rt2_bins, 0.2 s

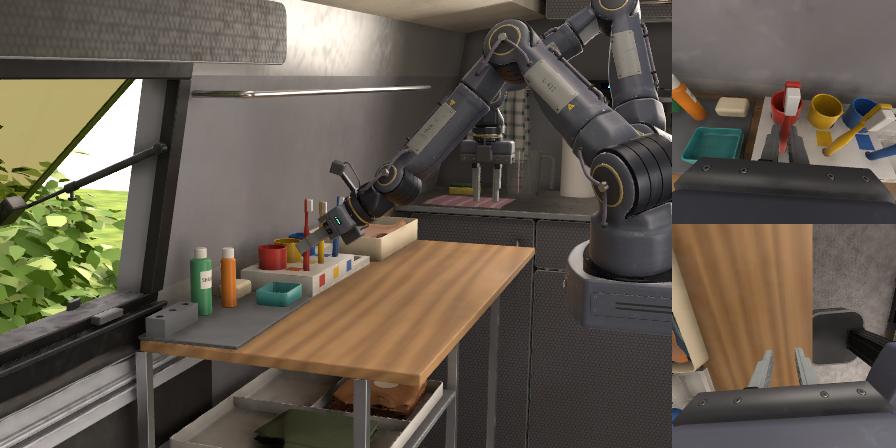R 392 -284 982, 0 0 -100, -100 0 0, 30. L 663 95 919, 82 0 -57, 0 -100 0, 11. Base. Camera 6 1689 1239, 35 -92 -16, -94 -35 0

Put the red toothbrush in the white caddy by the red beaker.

0 128 128 128 128 128 128 185 129 128 123 128 128 128 234 128 128 128
